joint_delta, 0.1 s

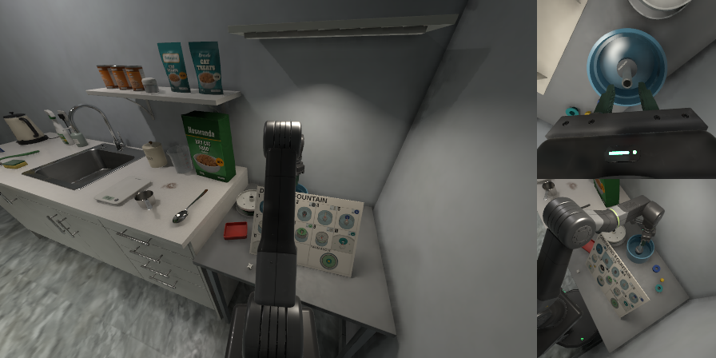R joints 2 54 51 0 75 55, 712 -88 166, 0 0 -100, 83 55 0, 41. Torso joints 460. Base. Camera -79 4 720, 82 4 -57, 5 -100 0

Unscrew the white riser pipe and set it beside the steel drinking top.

R498501503502495500500 B500500500
